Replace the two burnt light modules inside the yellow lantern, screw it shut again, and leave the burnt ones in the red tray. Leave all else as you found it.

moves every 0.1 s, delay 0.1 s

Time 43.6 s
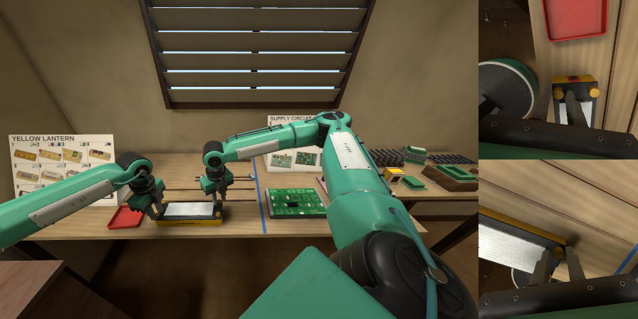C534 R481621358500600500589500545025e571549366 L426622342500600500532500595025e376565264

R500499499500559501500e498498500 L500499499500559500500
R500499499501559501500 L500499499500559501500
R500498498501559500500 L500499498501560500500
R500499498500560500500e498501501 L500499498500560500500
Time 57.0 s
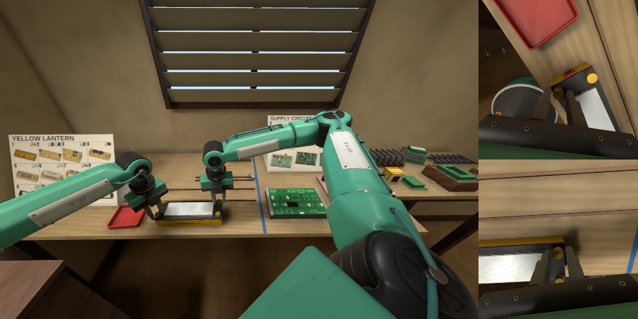C534 R481622358500600500600500502024e572549366 L426623342500600500570500571024e376565264

R500500499500559500500 L500499498500559500500
R500498499501560500500 L500499498500560500500
R500498499501556500500e498497500 L500499499500556500500
R500499499500535501500 L500499499500535500500
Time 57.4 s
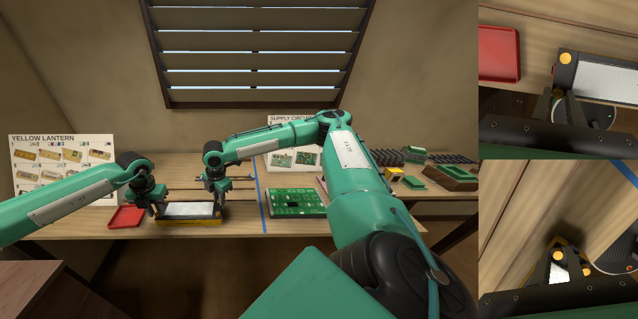C534 R481621358500600500564500423024e571548366 L426622342500600500599500490024e376564264

hold
hold
L500499499501500500500
hold
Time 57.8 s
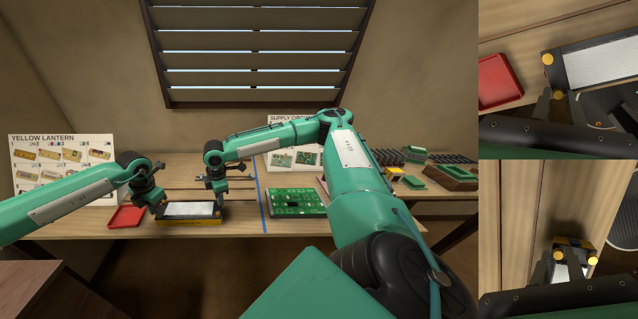C534 R481621358499600499537500407024e572547366 L426622342500600499592500460024e376564264

hold
R500499498500500500490 L500499498500500500490
hold
hold
